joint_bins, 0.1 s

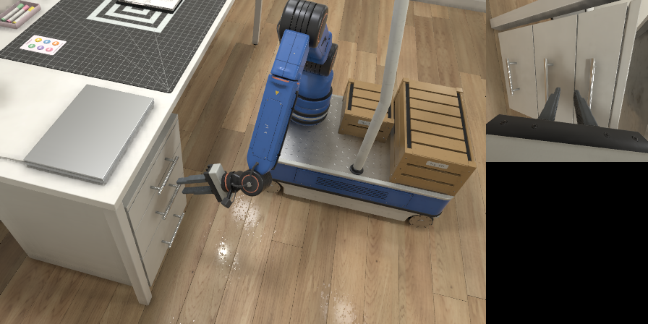R joints -82 44 103 -82 64 61, 622 657 158, 90 0 -43, 43 -12 89, 34. Camera 275 1417 1247, 12 -64 -76, -97 -25 5

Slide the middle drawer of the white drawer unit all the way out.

129 134 127 125 127 127 68
